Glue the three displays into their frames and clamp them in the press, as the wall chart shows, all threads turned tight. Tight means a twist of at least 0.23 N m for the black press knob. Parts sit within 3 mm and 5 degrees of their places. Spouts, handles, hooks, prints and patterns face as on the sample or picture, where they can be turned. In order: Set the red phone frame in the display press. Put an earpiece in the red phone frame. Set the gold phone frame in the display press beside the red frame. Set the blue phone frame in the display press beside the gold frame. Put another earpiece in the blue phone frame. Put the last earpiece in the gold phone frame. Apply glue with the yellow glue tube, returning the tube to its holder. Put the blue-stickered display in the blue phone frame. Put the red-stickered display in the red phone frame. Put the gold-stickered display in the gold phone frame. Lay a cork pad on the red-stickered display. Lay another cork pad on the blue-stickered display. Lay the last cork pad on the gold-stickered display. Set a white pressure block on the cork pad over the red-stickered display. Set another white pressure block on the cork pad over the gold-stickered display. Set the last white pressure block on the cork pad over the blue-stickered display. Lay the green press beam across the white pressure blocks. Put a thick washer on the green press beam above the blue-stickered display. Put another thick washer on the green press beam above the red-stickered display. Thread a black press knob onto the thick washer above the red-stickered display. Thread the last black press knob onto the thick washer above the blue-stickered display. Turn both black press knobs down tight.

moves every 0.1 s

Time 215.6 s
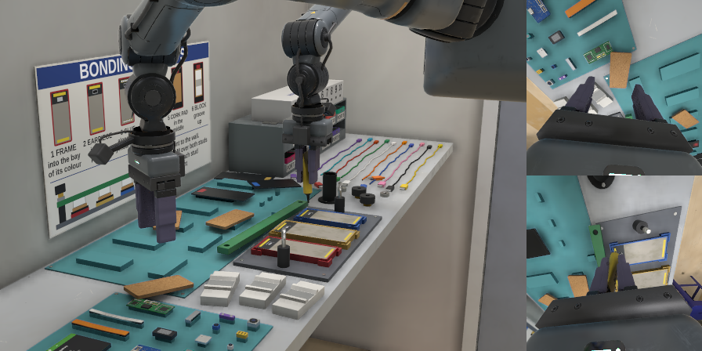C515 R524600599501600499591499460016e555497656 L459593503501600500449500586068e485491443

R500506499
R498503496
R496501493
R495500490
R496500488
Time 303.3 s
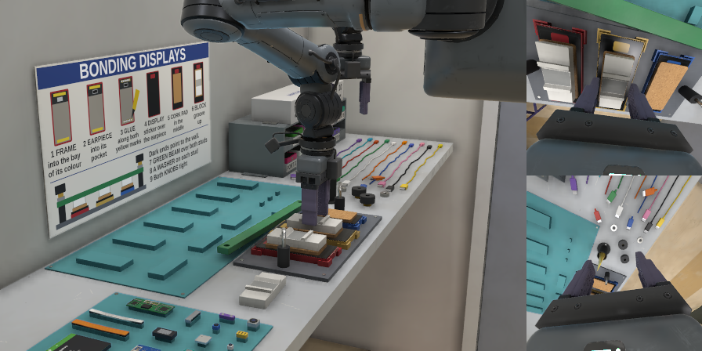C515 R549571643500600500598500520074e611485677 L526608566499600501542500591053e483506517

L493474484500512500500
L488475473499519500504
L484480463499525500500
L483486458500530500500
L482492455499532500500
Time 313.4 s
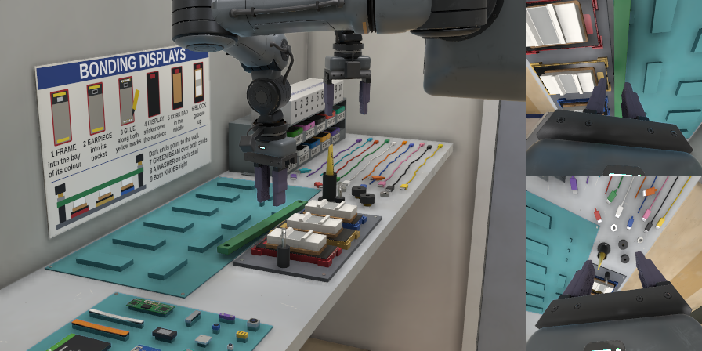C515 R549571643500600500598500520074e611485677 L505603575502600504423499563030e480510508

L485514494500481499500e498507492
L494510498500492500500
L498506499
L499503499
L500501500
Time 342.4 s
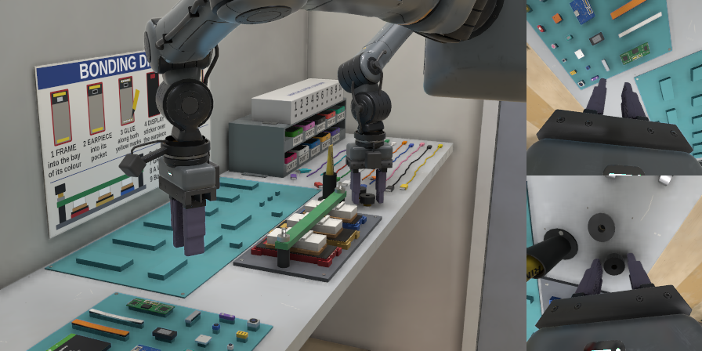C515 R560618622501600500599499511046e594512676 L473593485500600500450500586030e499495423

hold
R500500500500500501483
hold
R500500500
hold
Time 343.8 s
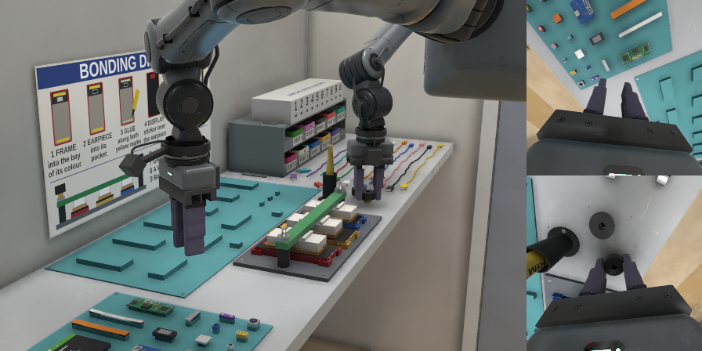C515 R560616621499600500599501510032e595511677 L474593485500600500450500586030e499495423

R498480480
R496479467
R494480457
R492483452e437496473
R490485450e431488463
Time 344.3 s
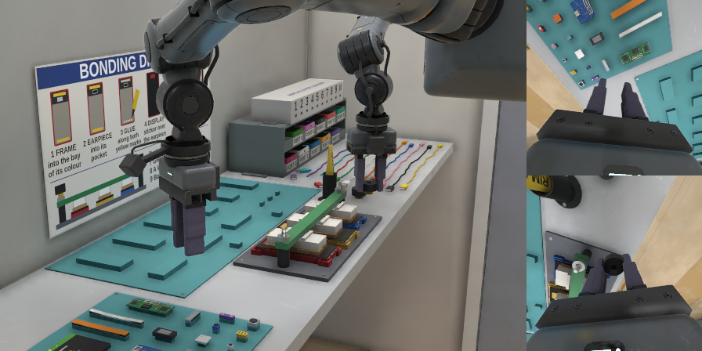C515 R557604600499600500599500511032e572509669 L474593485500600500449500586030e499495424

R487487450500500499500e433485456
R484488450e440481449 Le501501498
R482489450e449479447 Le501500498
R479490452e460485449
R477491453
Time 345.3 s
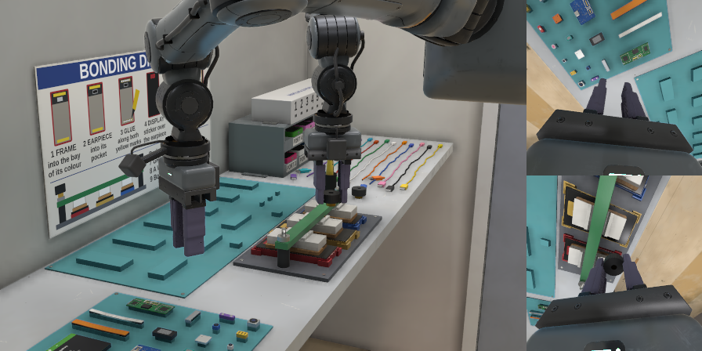C515 R532595550501600500599499510032e530494616 L473593485500600500449500586030e499496423

R463497462
R462499465
R465502471
R471504477
R480505485
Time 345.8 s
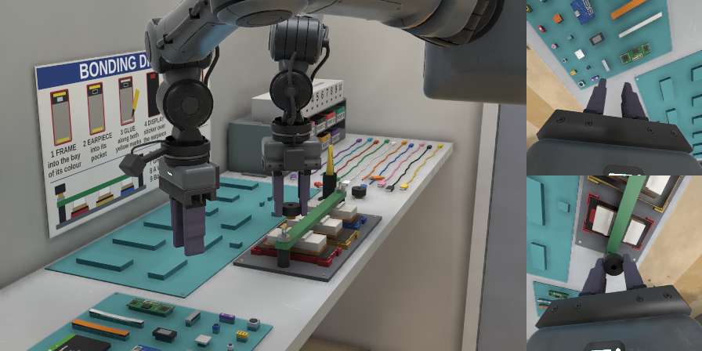C515 R513595532501600500599499511032e527496597 L473593485500600500449500586030e499496423

R490506492
R495504497
hold
R499500500
hold
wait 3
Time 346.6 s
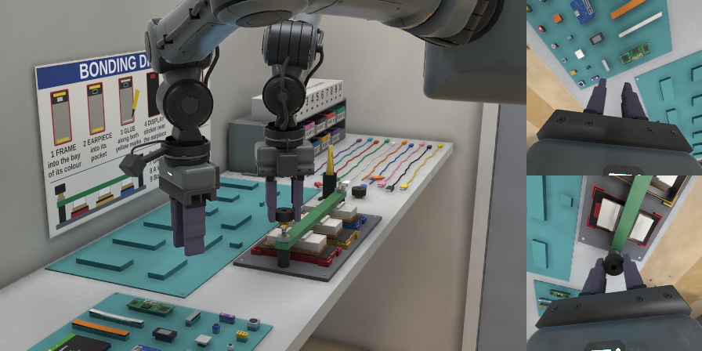C515 R510597530500600500599500511032e527497595 L474593485500600500450500586030e499496423

R500502500
R500503500
R500504499
R500506499
R500507500
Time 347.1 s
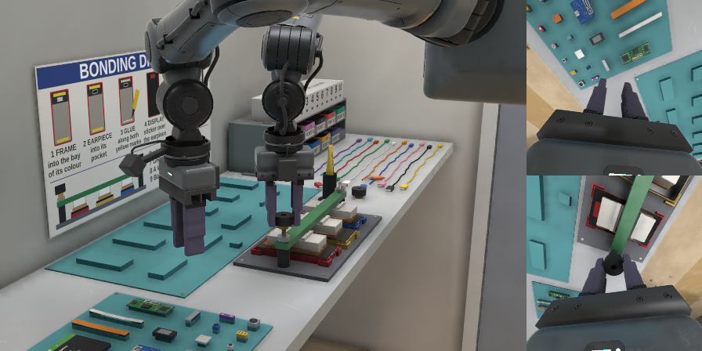C515 R510599530500600500599500511032e527499594 L474593485500600500449500586030e499496423

R501507500
R501506500
R500504500
hold
hold
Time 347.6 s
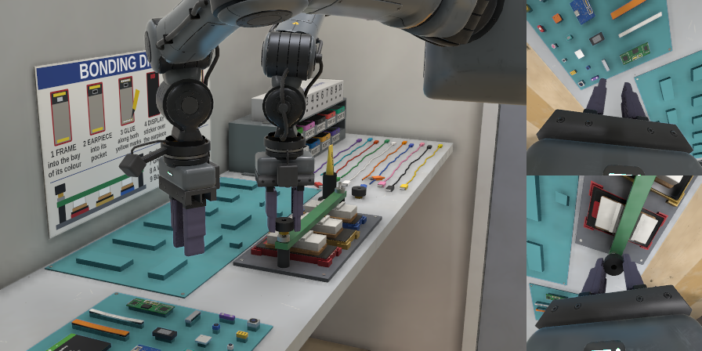C515 R510601530500600500599500511032e527500594 L473593485500600500450500586030e499496423

R500501500500508500500e500499499
R500501500501518500500
R500501500501530500500
R500501500500540500500
R500501500500545500500
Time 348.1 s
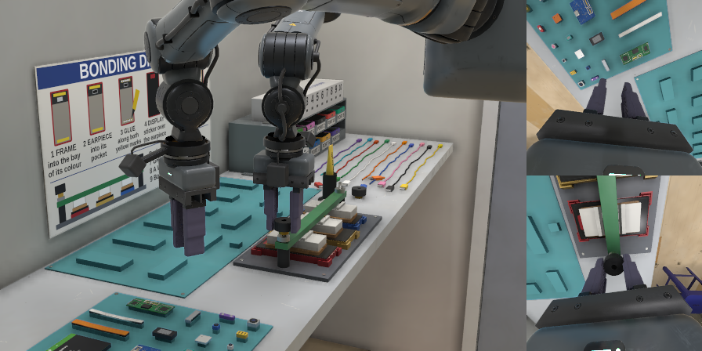C515 R510601530500600500592500460032e527504595 L473593485500600500450500586030e499495424

R501501500500546500500
R501501500500546500500e500504501
R501501500500544500500e500498500
R501501500500534500500
R502501499500523500510
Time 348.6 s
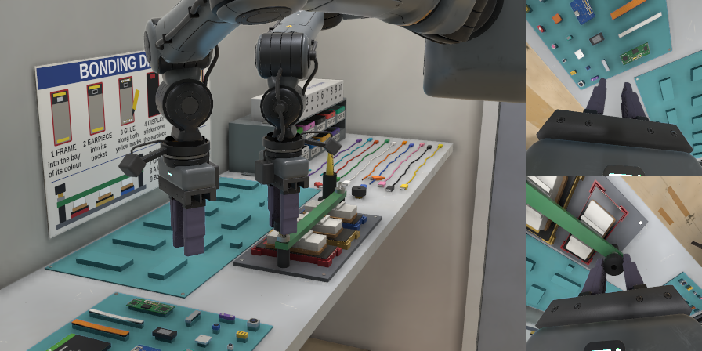C515 R509601530500600500543500410032e527507596 L473593485500600500449500586030e499495423

R502501499500512500509
hold
hold
hold
hold
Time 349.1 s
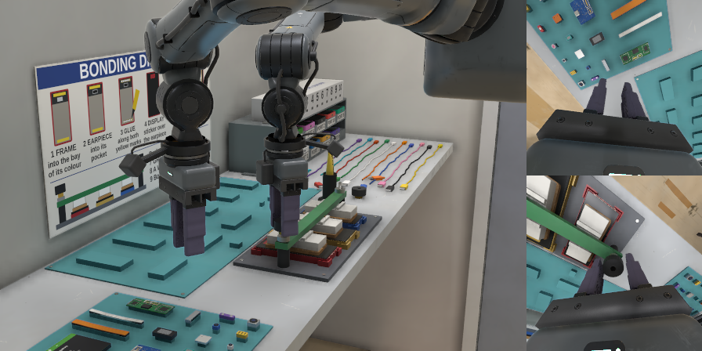C515 R510601530500600500533500406041e527509596 L474593485500600500449500586030e499495423

hold
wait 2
R499494500e499492498
R500488501500499500500e499483500
R499482508500493500500e499475507
R500477517500486500500e501476517
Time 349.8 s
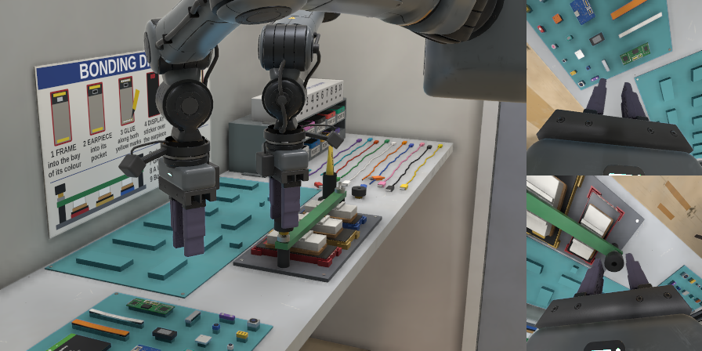C515 R510597531500600500537500407041e527502597 L474593485500600500449500586030e499495423

R500475530500474500500e504465527
R501478543500462499505e508458533
R503479549500456499500e513460540
R505480551500453500500e517466543
R508482551500452500500e520470542
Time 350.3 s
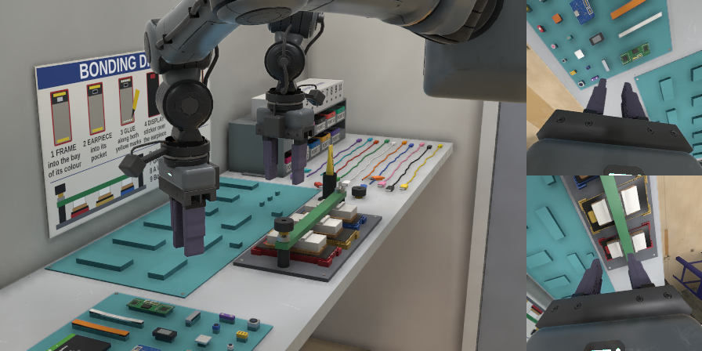C515 R511584554500600500589500454046e533482616 L474593485500600500449500586030e499495423

R509484551500451499500e523472540
R511485551500449499500e527474539
R514486551500449500500e530476538
R517488550500448500500e533478537
R519490549500448500500e535480534
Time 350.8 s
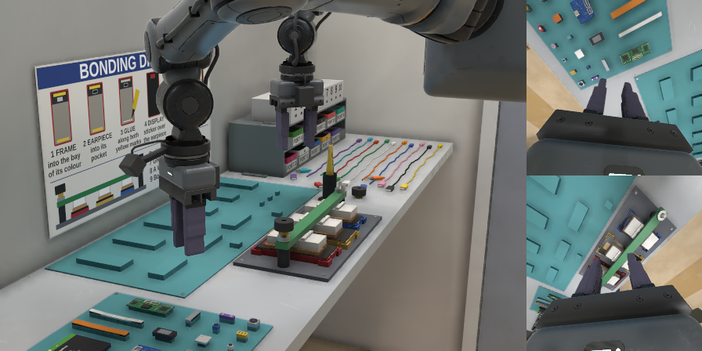C515 R518576582500600500588500547046e548468638 L473593485500600500450500586030e499495423

R521492548500448500500e537483531
R523493548500448500500e540486531
R526496546500448500500e541490529
R528499545501448500500
R529502542501450500500
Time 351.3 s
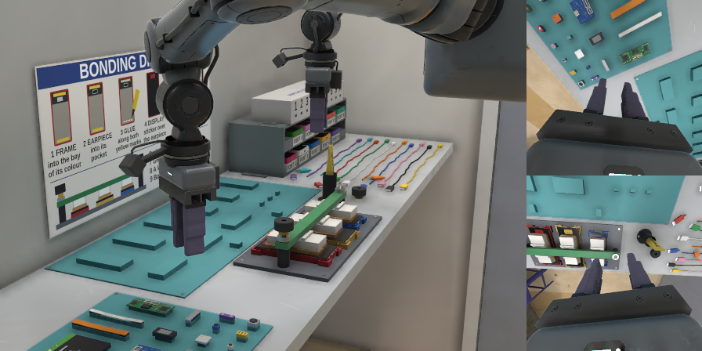C515 R531573608499600500508500600046e571461656 L473593485500600500450500586030e499495423

R530505539500452500500
R531510538500453500500e546527534
R532516536500454500500e550549539
R532524533501457500500e548556533
R530532529501461500500e544554523
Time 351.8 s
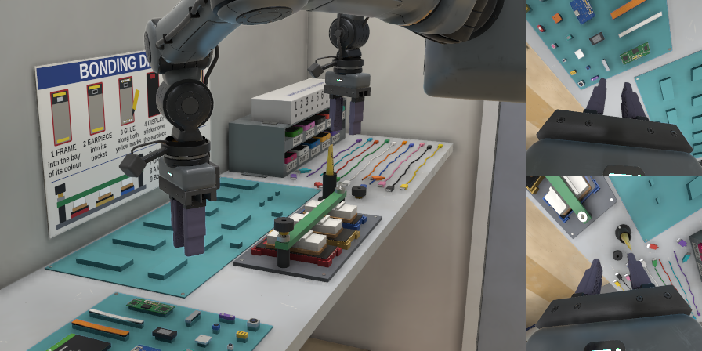C515 R547579627499600499434500575046e598479674 L474593485500600500449500586030e499495423

R524540523501469500500e533548514
R517547516501479500500e520542508
R510546509500488500500e506535503
R504541504500495500500e498527502
R500531501e495518501
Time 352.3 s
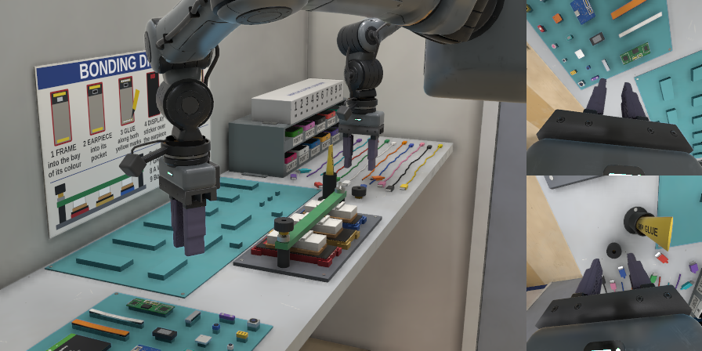C515 R557604637500600500409500541046e607501679 L474593485500600500449500586030e499495423

R500520500e496513500 Le500500499
R499510500e500509500
R500504500500500500500e501507499
R500500500
hold
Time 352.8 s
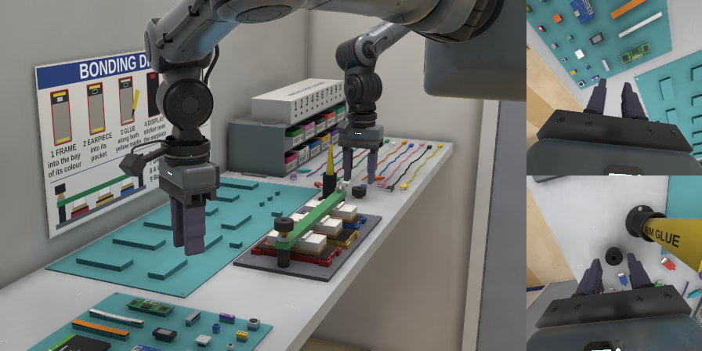C515 R557610637500600500408500540046e607505679 L474593485500600500449500586030e499495424

hold
hold
R500505500
R501511500
R501516499
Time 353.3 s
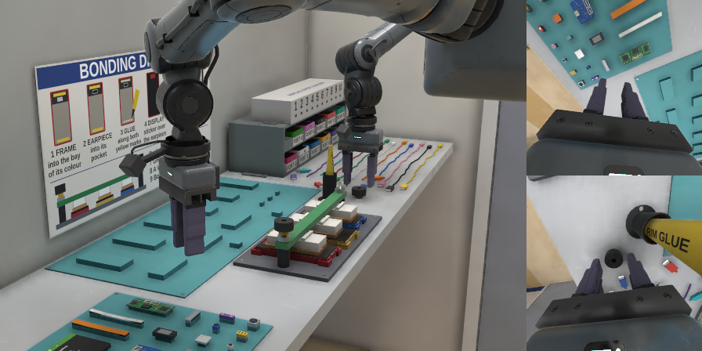C515 R557613637500600500408500540046e606506678 L474593485500600500450500586030e499495424

R500517500
R500513500
R500508500
hold
R500501500
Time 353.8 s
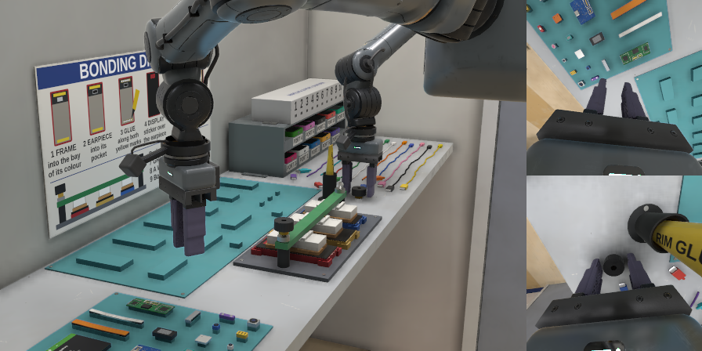C515 R557618637500600500408500540046e604509678 L474593485500600500450500586030e499495424

R500500500500500500483
hold
R500500500
hold
hold
R500500500500500500494
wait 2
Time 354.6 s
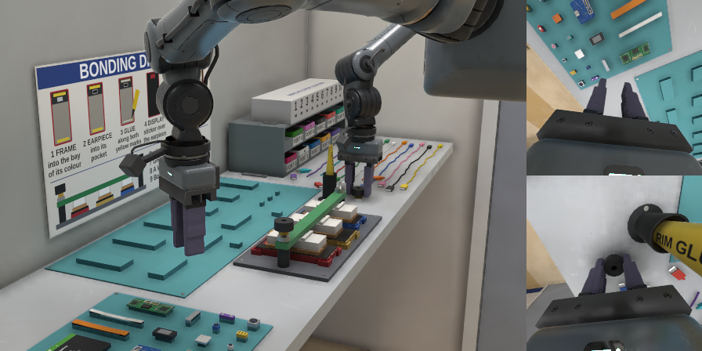C515 R557618637500600500408500540033e604509678 L474593485500600500449500586030e499495424

R500495500
R500490499
R500482495500497500500
R500475490500494500500
R498470480500489500500
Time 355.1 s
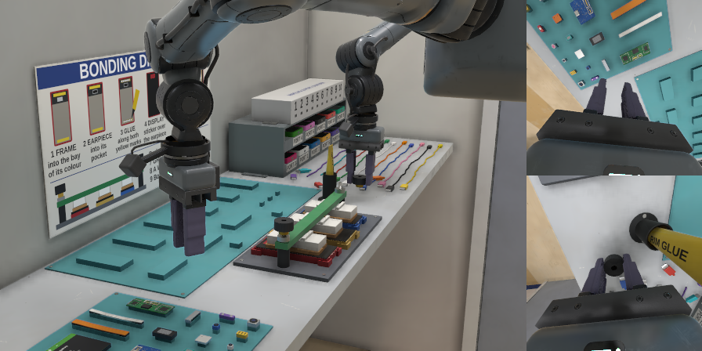C515 R557609633500600500406500534033e605506678 L474593485500600500450500586030e499495424

R496468470500483499500
R492470462500477499500e459485494
R487473458500474500500e451483490
R481478458500473500500e445487484
R477485460500473500500e444488479
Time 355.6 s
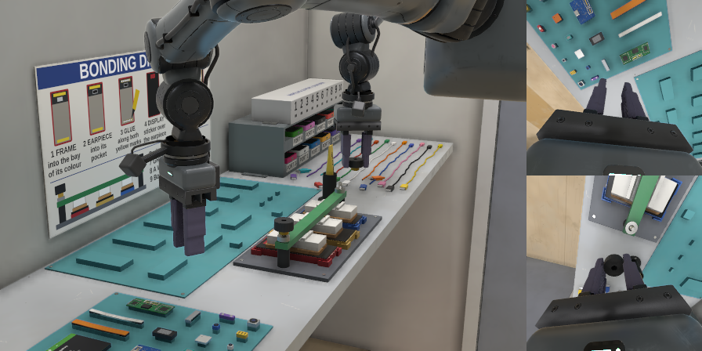C515 R550594612500600500401500488033e583499674 L473593485500600500449500586030e499495424

R476495466500476500500
R477503475499481500500
R485508485499489500500
R494509494500495500500
R499506499
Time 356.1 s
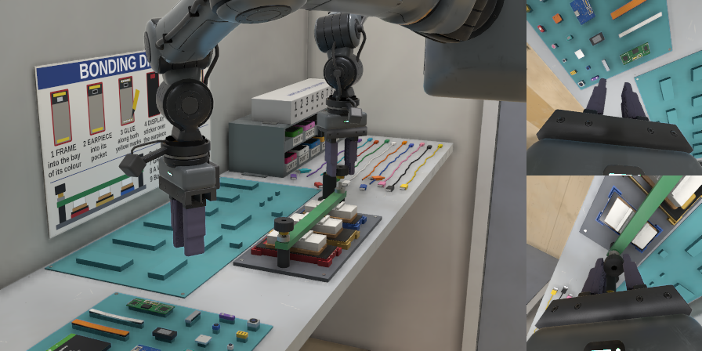C515 R542597602500600500407500464033e566499665 L474593485500600500450500586030e499495424

R500502500
hold
hold
R500500500
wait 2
R500501500
R500503500
R500505500
R500506500
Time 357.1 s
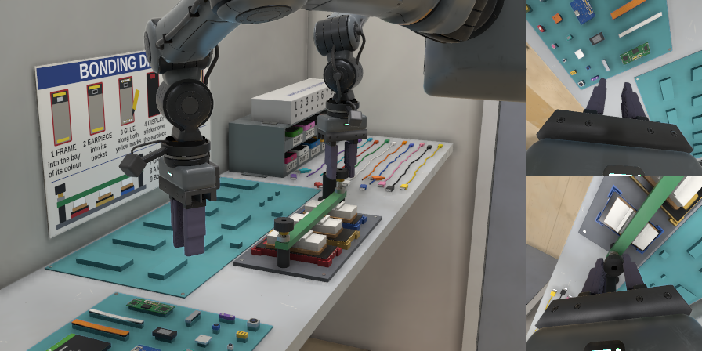C515 R542598602500600500407500464033e565500665 L474593485500600500449500586030e499495424

R500506500
R500507500
R500506500
R500503500
hold
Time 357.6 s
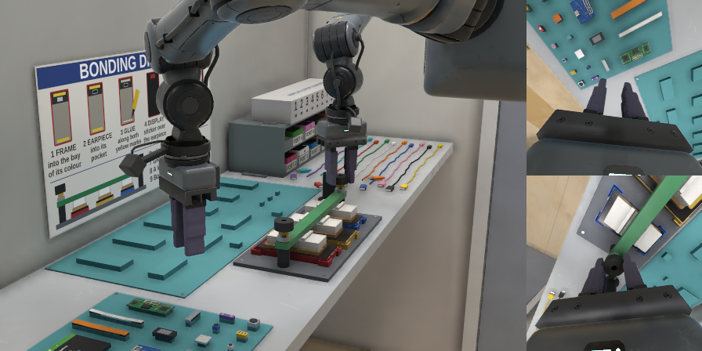C515 R542601602500600500407500464033e565502665 L474593485500600500450500586030e499495424

hold
R499501499500512501500
R499501499500525501500
R499501499500539500500
R499501500500550501500e503505503
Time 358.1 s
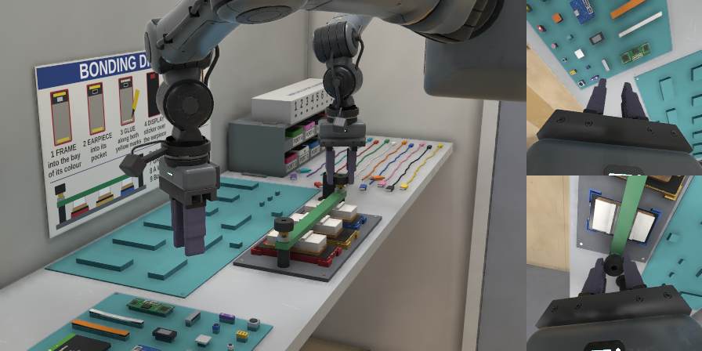C515 R542601602500600500400500499033e565504665 L474593486500600500450500586030e499495424

R499501500500554501500
R499501499500555500500e500501501
R499501499500555501500e497492499 Le500498500
R499501499500555501500
R499501500500555500500e501503501
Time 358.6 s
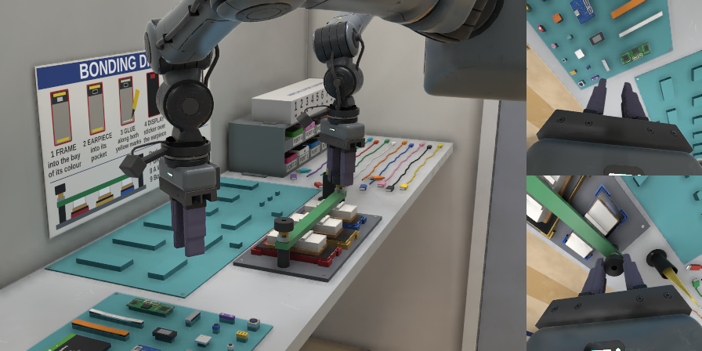C515 R542601602500600500448500586033e566503665 L474593485500600500449500586030e499494424

R499501500500555500500
R499501500500554500500
R499501500500554500500e499498500
R499501500500555500500e496491498
R499501500500555500500
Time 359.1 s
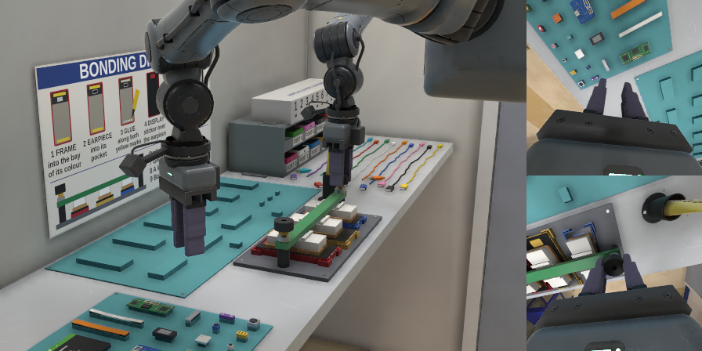C515 R542601602500600500548500588033e566503665 L474593485500600500449500586030e499495424

R499501500500555500500e500503499
R499501500500555500500
R499501500500555500500
R499501500500554500500e498496499
R499501500500554500500e496491499
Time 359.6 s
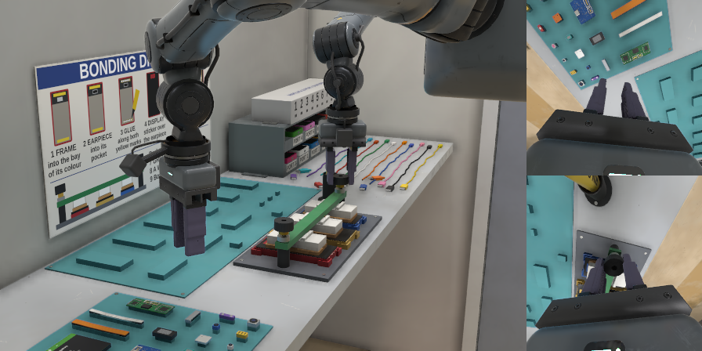C515 R542601602500600500600500502033e566504665 L474593485500600500449500586030e499494424

R499501500500555500500
R499501500500555500500
R499501500500554500500e502506502
R500501500500555500500
R500501500500553500500e498495500
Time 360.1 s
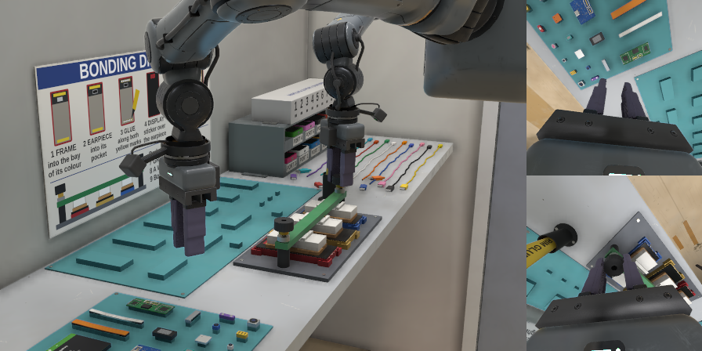C515 R542601602500600500543500410033e566505665 L474593485500600500449500586030e499495424

R500501500499543500500e498490499
R500501500500531500510
R500501500500517500508
hold
hold
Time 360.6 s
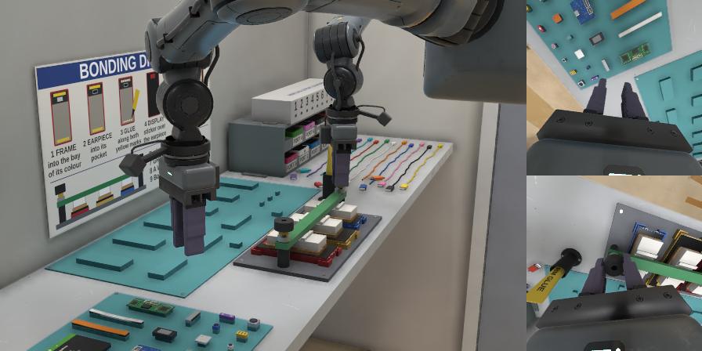C515 R542601602500600500504500400035e565503665 L473593485500600500449500586030e499495423

hold
hold
hold
hold
L503495504500497500514
L507489509500492500500
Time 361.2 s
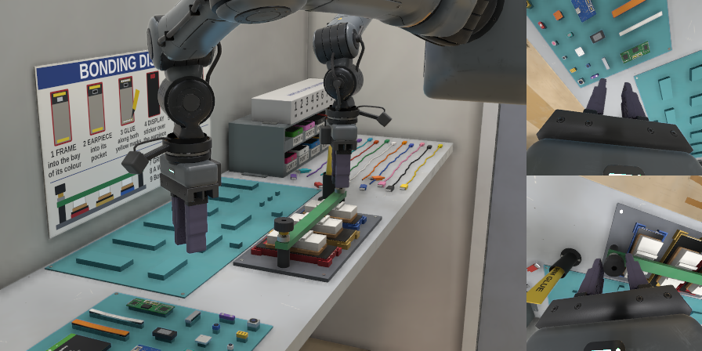C515 R542602602500600500505500400041e566503665 L474591487500600500446500584030e499495424

L516488520500483500500
L525489531500475500500
L531492538500470500500
L533496541500467500500e475488535
L534499541501465500500e475489542
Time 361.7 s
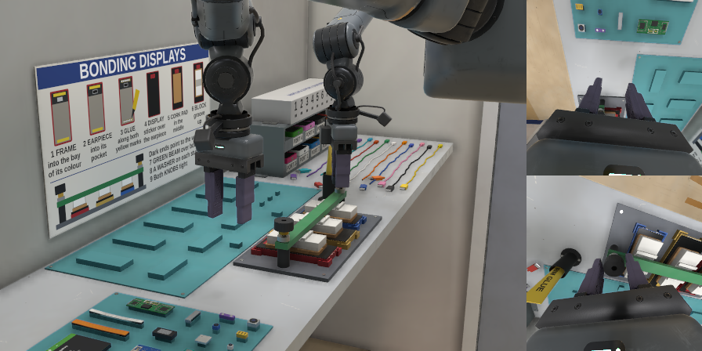C515 R542601602500600500505500400041e565503665 L490587505499600500411500546044e490490436

L534502541501464500500
L534505541500465499500
L533507540500467499500
L529509535501471500500
L523511527501476500500e490505542
